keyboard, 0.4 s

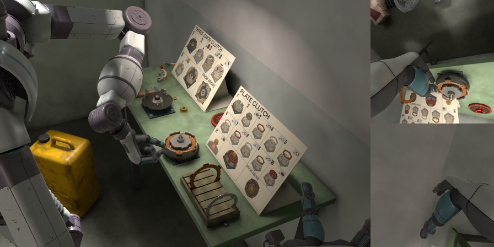R 314 595 505, 44 -11 89, 88 24 -40, 119, tips 21 -14 152, 30 130 154, 6 130 155. L -90 896 1028, 83 32 45, 5 -85 52, 0, tips 21 -45 153, 24 -71 155, 9 -56 83. Camera 1827, 0 61 80, 100 0 0

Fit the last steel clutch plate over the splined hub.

L> d24 r5 s59 k15 q5 l4 middle 0 0 8
